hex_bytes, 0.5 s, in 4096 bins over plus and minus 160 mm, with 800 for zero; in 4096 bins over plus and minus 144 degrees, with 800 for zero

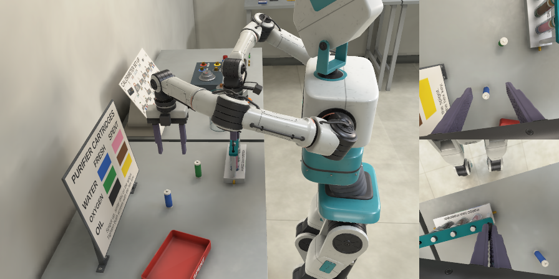R 41 787 1208, 0 100 0, -50 0 -87, 4. L -176 790 1146, 0 100 0, 99 0 -11, 70. Base. Camera 995, -3 55 83, 100 6 0

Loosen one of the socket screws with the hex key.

7CE7BF80280380349EFFF800800800800800800734800800800
